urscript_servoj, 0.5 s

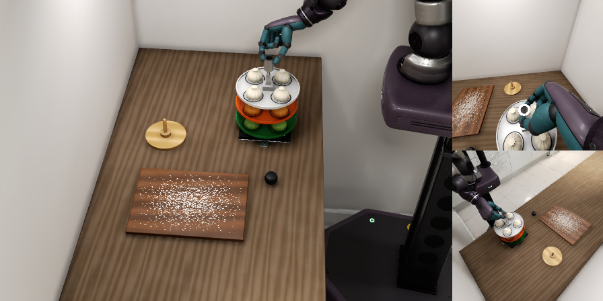R joints 50 18 40 134 -66 -21 84, 469 46 240, 15 60 -79, 97 -25 -1, 12, tips 15 28 124, 16 64 125, 7 45 63, -10 43 56, -22 42 51. Torso joints 816. Base. Camera 235 1464 1309, 17 -69 -71, -97 -24 0
servoj([0.8695, 0.3113, 0.6969, 2.3349, -1.1437, -0.3679, 1.4590])
rq_move(224)
set_thumb([0.015, 0.028, 0.124])
set_index([0.016, 0.064, 0.125])
set_middle([0.007, 0.045, 0.063])
set_ring([-0.010, 0.043, 0.056])
set_little([-0.022, 0.042, 0.051])
set_torso([0.816])
set_base([0.000, 0.000, 0.0000])

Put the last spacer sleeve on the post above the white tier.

servoj([0.7092, 0.4660, 0.5283, 2.3424, -0.8464, -0.4494, 1.0913])
rq_move(255)
set_thumb([0.017, 0.039, 0.121])
set_index([0.017, 0.053, 0.122])
set_little([-0.021, 0.041, 0.051])
set_base([0.000, 0.000, -0.0001])
